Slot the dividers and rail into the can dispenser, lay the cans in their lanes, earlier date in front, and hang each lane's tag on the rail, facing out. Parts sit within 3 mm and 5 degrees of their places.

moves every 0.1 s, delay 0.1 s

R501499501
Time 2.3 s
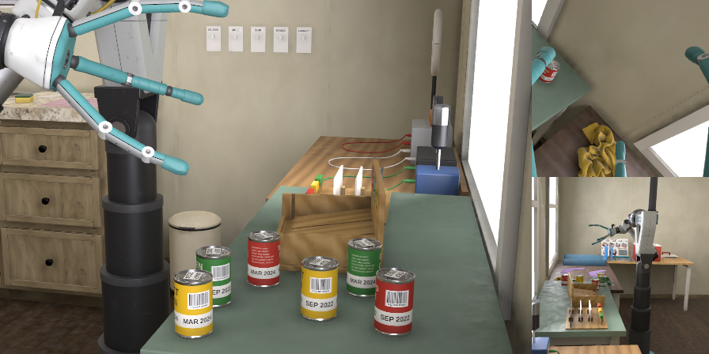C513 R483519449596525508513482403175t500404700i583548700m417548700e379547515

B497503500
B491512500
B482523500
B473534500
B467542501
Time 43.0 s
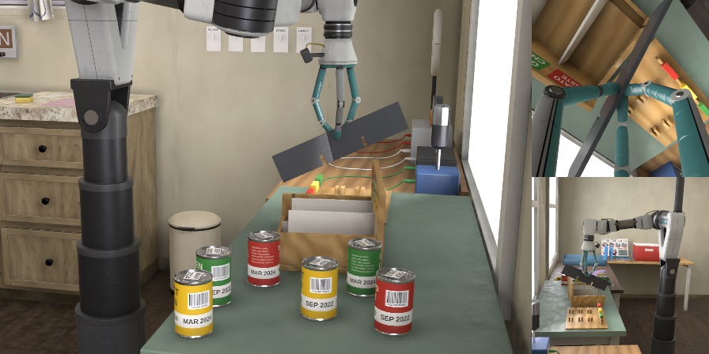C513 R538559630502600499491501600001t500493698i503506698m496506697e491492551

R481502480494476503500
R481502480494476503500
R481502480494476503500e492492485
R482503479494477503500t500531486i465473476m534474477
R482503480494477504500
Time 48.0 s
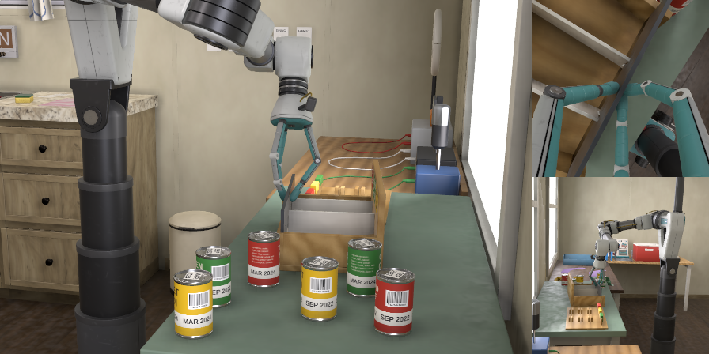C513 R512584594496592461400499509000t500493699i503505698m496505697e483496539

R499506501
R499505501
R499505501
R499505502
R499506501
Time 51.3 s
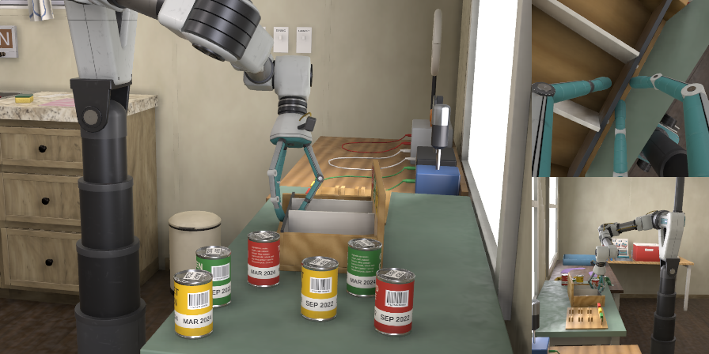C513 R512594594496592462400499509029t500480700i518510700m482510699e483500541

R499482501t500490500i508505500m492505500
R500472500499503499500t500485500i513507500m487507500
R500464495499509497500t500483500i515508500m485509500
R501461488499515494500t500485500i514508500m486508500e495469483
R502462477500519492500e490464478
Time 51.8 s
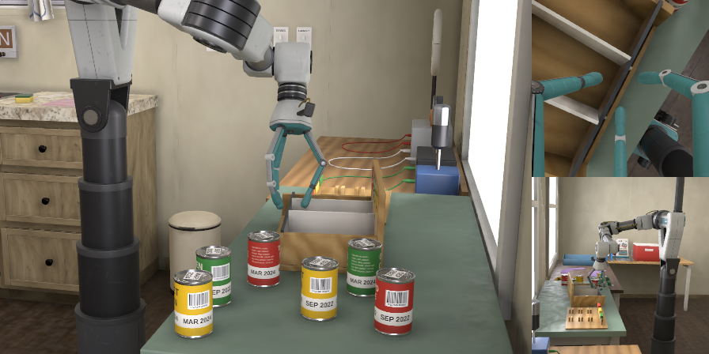C513 R512585594496592461401501512058t500464700i530517700m470517700e483496539

R503467468500521492500
R503474461499522492500
R504481456499521492500
R504487454499521492500
R505490453499521491500
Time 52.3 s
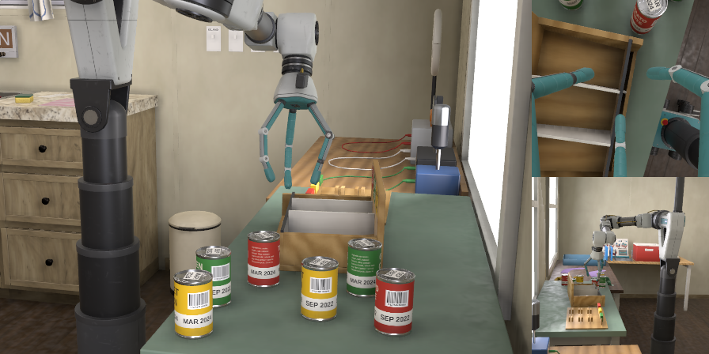C513 R514572579496593462410513542078t500455700i539523700m461522700e476485527

R505493453499521491500
R505496453499521491500
R504498453499521492500e469497478
R504499452499521492500e470496480
R505500452499521492500
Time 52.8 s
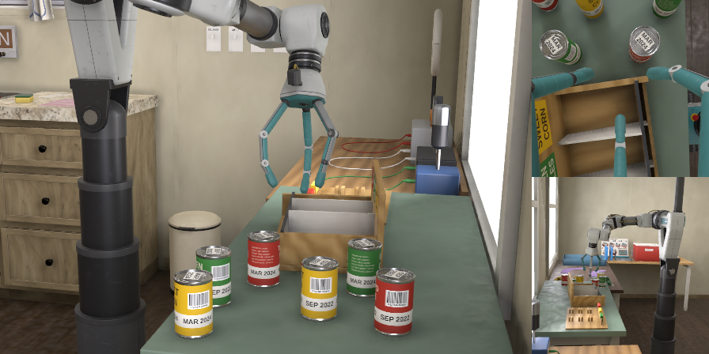C513 R516570558496593464431523568078t500455700i539523700m461522700e462483516

R505501452499521492500
R505502453499521491500
R505502453499521491500
R505502453499521491500
R505503453499521492500
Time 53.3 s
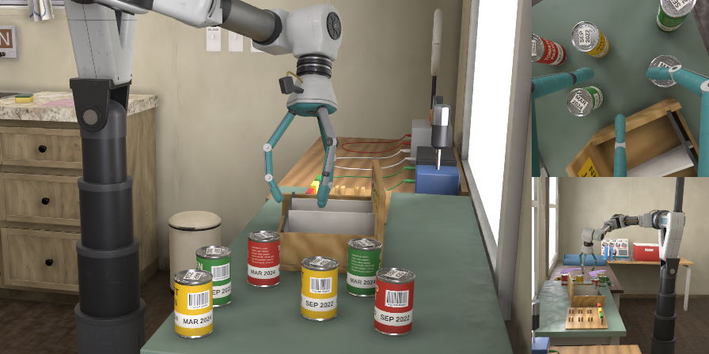C513 R519571536495593464460531586078t500455700i539523700m461522700e451483509

R505505453499521492500
R504506453499520492500
R504508454499520492500
R504510458499519492500
R503513468499517493500
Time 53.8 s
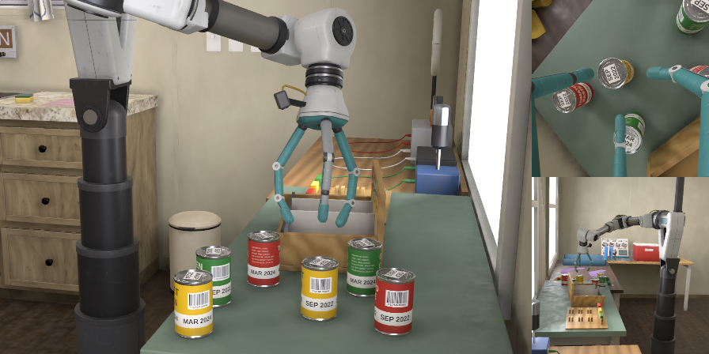C513 R522573515495594465493534594078t500455700i539523700m461522700e443484505

R502512479499512495500
R500507491
hold
hold
hold
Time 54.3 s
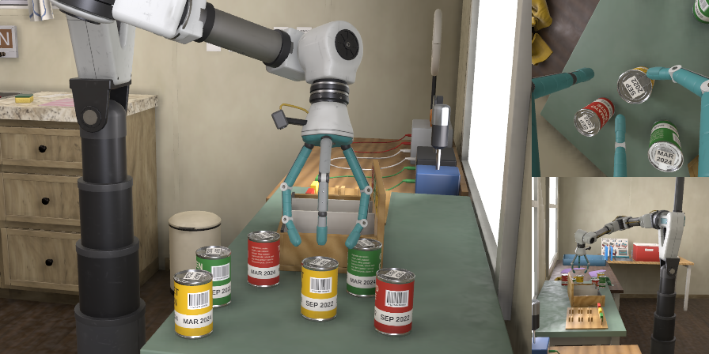C513 R523578506496594466511535593078t500455700i539523700m461522700e441486505

hold
hold
hold
R500498502
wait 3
R496505499500501500500
R493512496
R493519496
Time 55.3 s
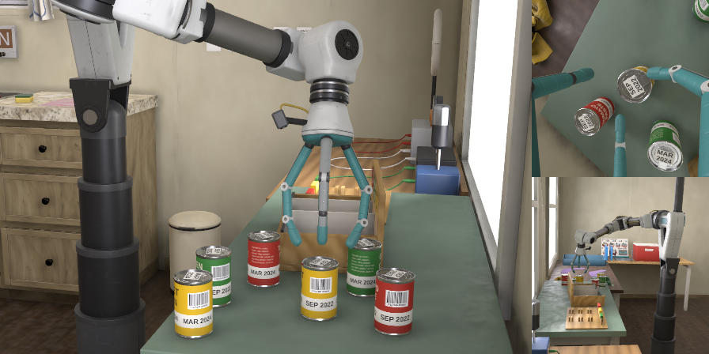C513 R523578506496594465511535593078t500455700i539523700m461522700e441486505

R495521497
R497520500
R499517501
R499511501
R499505501500500499500
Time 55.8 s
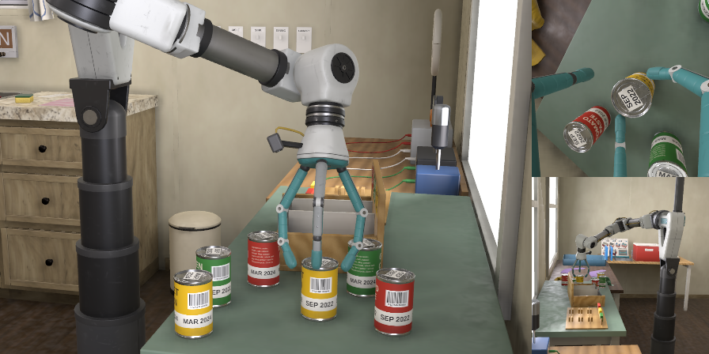C513 R521587504495594466511535593078t500455700i539523700m461522700e441489505

R499500501
Rt500503500i497499500m502499500
Rt500508500i493496500m507496500
Rt500503499i496498499m504498499
Rt500514497i482489496m518489496
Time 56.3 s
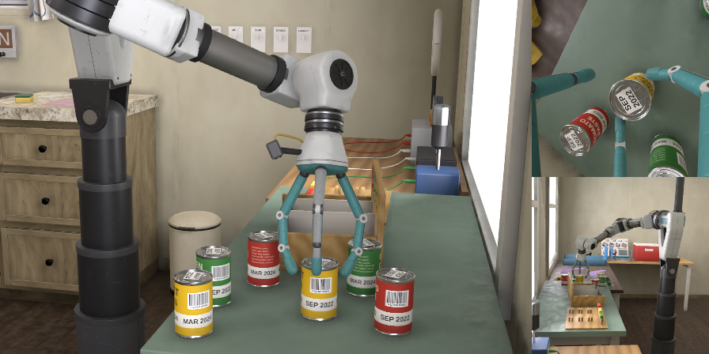C513 R522589504496594466511535593072t500458700i537521700m463521700e441490505

Rt500504500i497498500m503499500
Rt500503501i501501501m498501501
Rt500505500i487495498m513495498
Rt500518495i473485492m528485492
Rt500521494i469482490m532482490
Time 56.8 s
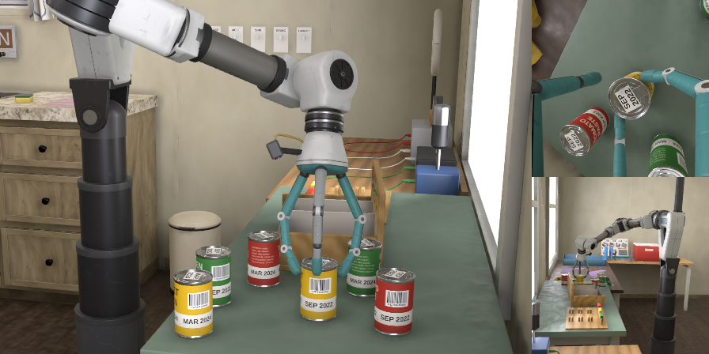C513 R522589504496594466511535593058t500467699i531517699m467518699e441490505

Rt500492502i499504501m502503501
Rt500487504i499507501m502505501
Rt500485504i499508501m503506501
Rt500496501i497505500m504504500
Rt500501500
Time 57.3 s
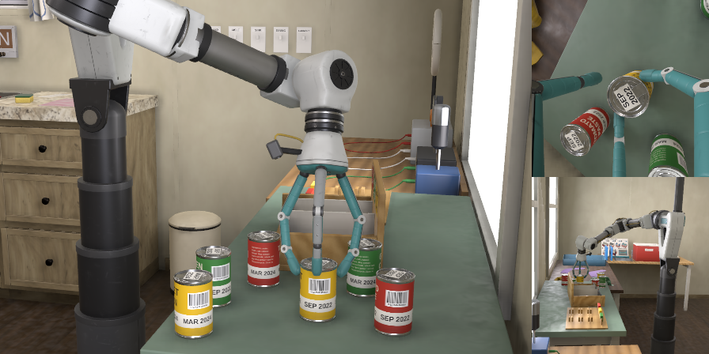C513 R522589504496594466511535593060t500464700i532517700m468517700e441490505

Rt500503499i496501499m504502499
Ri495501499m505501499
Ri495500499
R498497500503500500500i494500499
R496495497507500499500i494499499m506500499
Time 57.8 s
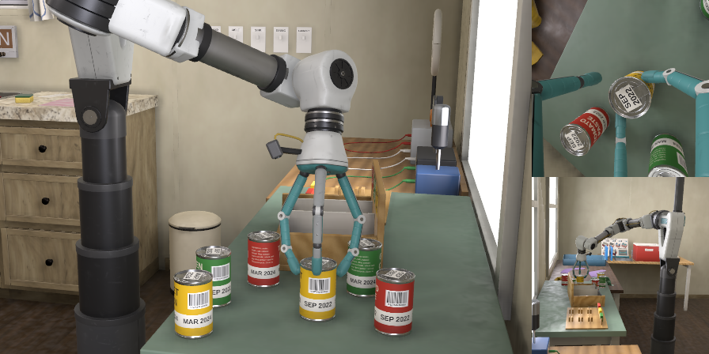C513 R522589504496594466511534593059t500466699i532519700m469519700e441490505

R496494492513500498500i493499499m506499499
R496494488518500498500i493498499
R497495485521500497500i493497499m507497499
R498497485522500497500
R497500484520500496500i492497499m508497499
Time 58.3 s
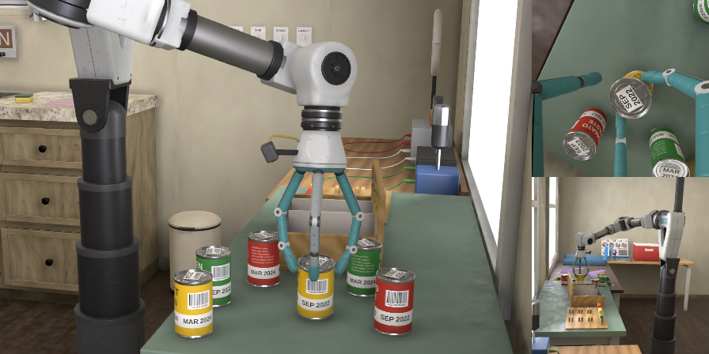C513 R520588501498599488512512599059t500466699i531519700m469519700e435487503

R497502484518500497500i492497499
R496503484m509497499
R497502484503500499500i491497499
R497503483495500500500m509497499e503499501
R496504481489500501500
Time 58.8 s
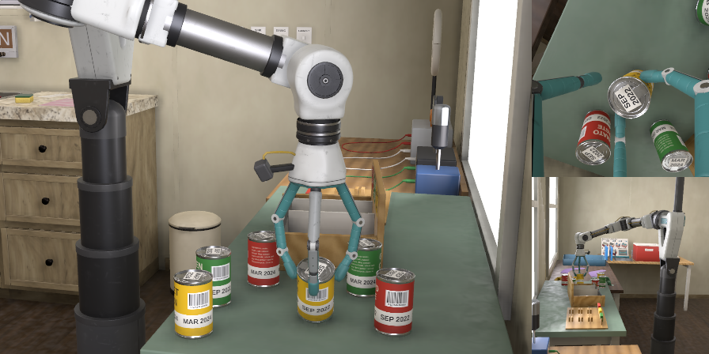C513 R520589494501600507512493599058t500466699i531517700m469517700e432487502

R496507481484500502500i490498498m510498499
R496510483481500503500
R497513486480500503500
R497515488480500503500i490499498m511500498
R498515491481500502500i489500498
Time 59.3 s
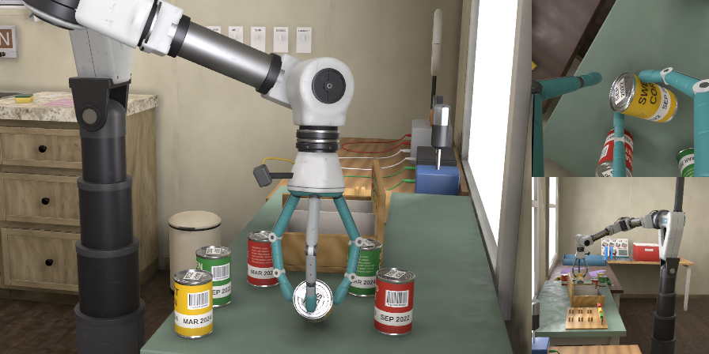C513 R518594484498599483512517598057t500466699i531516699m469516700e433488503

R498514493482500502500m512500498
R498512496485500502500
R499509499488500501500t500497500i492501499m509500498
R500504500t500491500i497504499m503504498
R499501500t500488500i501507499m498506498
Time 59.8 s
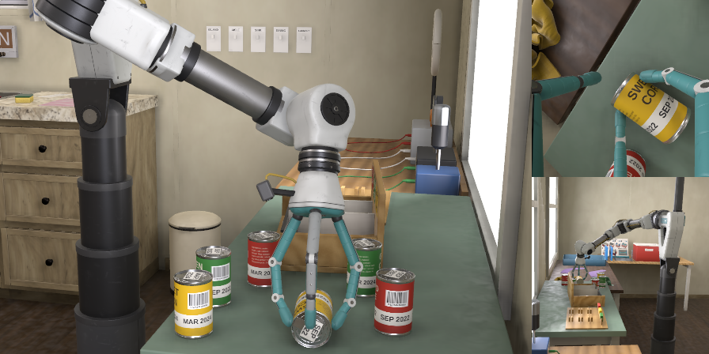C513 R518599480495592461511539591059t500464699i532517699m470518700e438492505

R498500499i502508499m496507499
R499499499i504507500m495506500
Ri505502500m495503500
R499497502i506499501m495500501
R500498509499500500500i504498501m496498501
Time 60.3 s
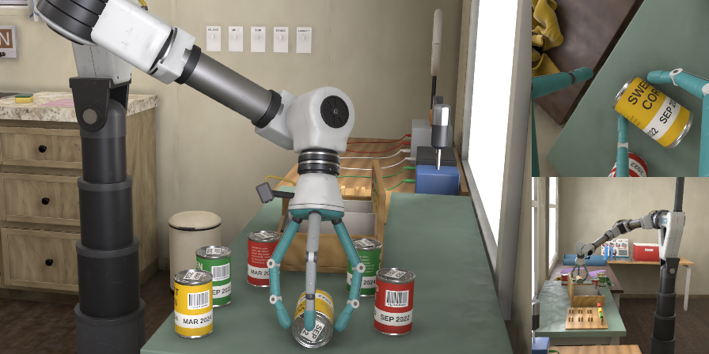C513 R518599479495591460511540591078t500454699i537525699m463526698e438493505

R501499516i503498501
R502500522498499501500i501499500
R502499522e507500502
R501499516
R500498508
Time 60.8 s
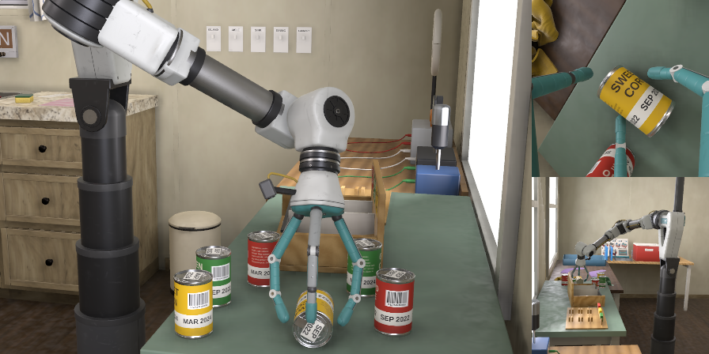C513 R519600486495591458510542590081t500454699i540523700m460524699e440493506

hold
hold
Rt500503500i498499500m502498500
Rt500508500i493496500m507495500
Rt500512500i490494500m510494500
Rt500512500i490494500m510494500
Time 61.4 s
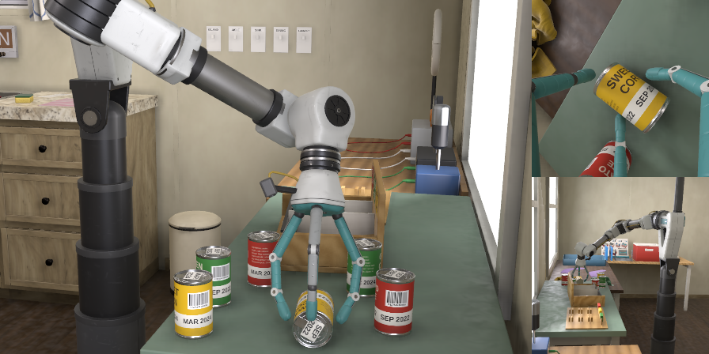C513 R519600487495591458510542590070t500459699i536521700m464521699e440493506

Rt500512500i490494500m510494500
Rt500502499i497498499m503498499
Rt500507498i489494497m512494497
R499499502t500514496i481490494m520489494
Rt500516496i478489494m523488494
hold
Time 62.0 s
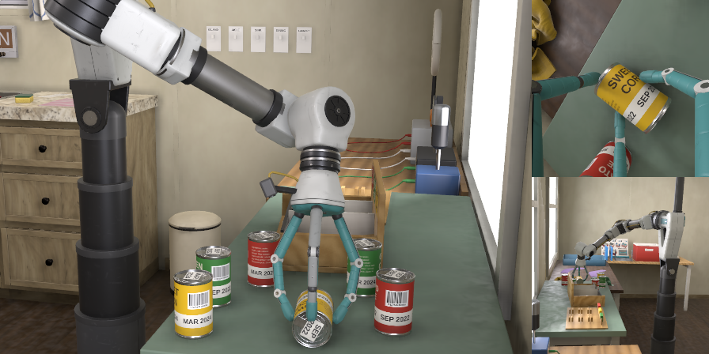C513 R519600487495591458510542590057t500466699i531517699m469517699e440493506

hold
R499488504
R500478509
R501469523
R502467539t500511498i477489494m524490494
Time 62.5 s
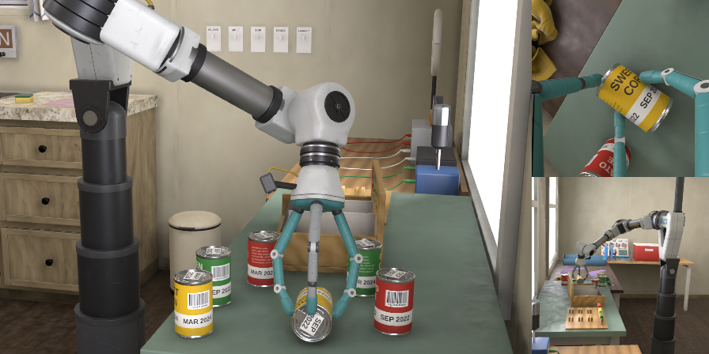C513 R519597488495591458510542590055t500470698i530517699m469517699e440492505

R503469552501500500500
R504473558501500500500
R504476559e514497505
R503479560501500500500e519496507
R503480560t500510498i476491494m524490494
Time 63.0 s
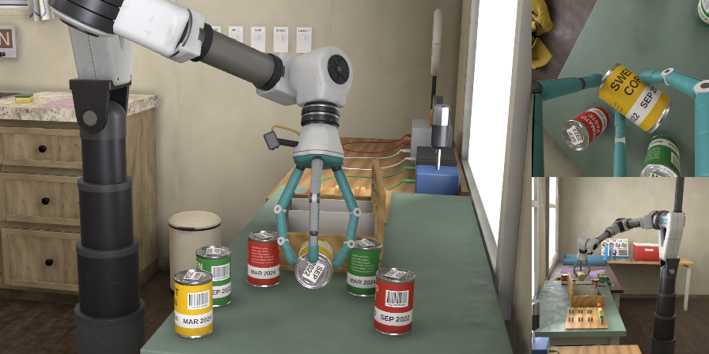C513 R520585508496591459510541590054t500470698i530517699m469517699e443490506

R503481561
R504482561501499500500
R504482561m525491494
R504484561
R503485561501500500500e530501518
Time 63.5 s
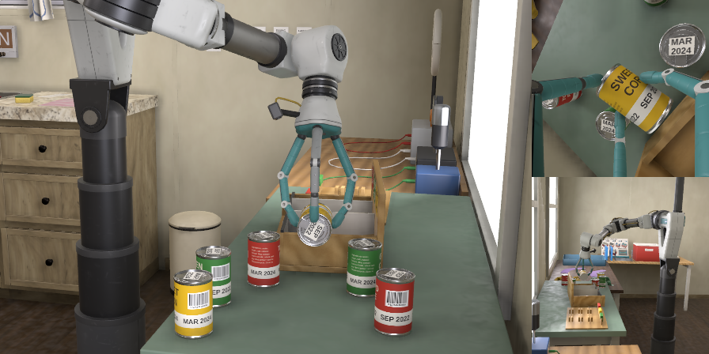C513 R522577535496591460510541591055t500470698i530518699m469517699e453490511

R503488562e531501520
R503491560501500500500i476492494m525492494e531501522
R503498549
R502504536501500500500
R500505520
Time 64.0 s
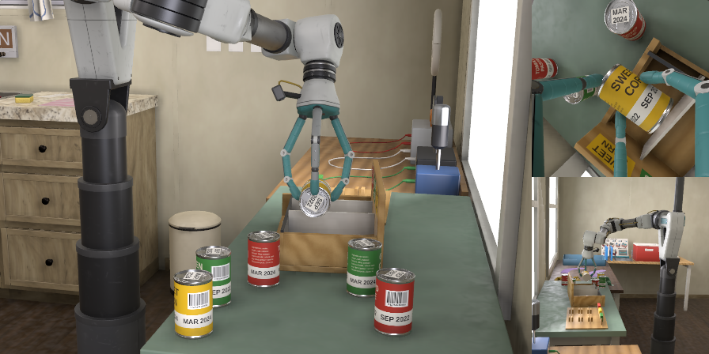C513 R523573561496592460509540591055t500470698i530518699m469518699e468491521

hold
Rt500508499i476492494m524492494
hold
hold
R502506499502500500500m525493494
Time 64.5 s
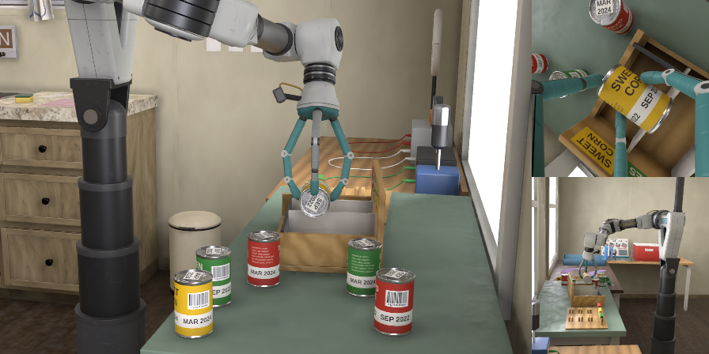C513 R524575565496592461509539592055t500471698i530518699m469518699e470492523

R504514497504500500500t500507499
R505521497
R504523499i475493494
R503525501500500499500
R502524503
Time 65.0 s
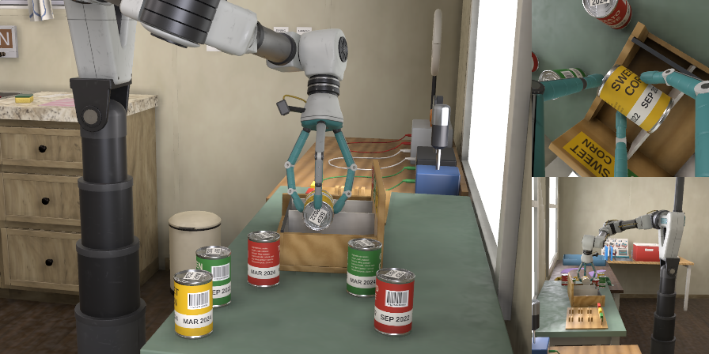C513 R525582564496593464509536593055t500471698i530518699m470519699e469495523

R501522503499500499500
R500518503499500500500t500506499
R500510502499500500500
hold
R499499501
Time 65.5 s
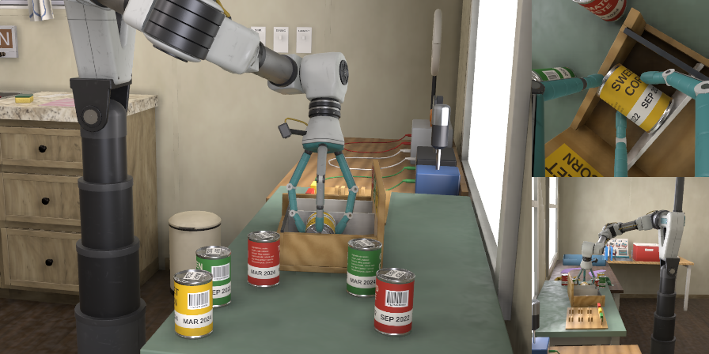C513 R526592565496593463510537592055t500471698i530519699m470519699e470500526

Rm525493494
Ri475493494
Rt500505499
hold
R499499501t500503499i487497497m513497497
R499498500t500501500i500500501m500500501
Rt500499500i501500500m499500500
R499498499t500498500i501501500m499501500
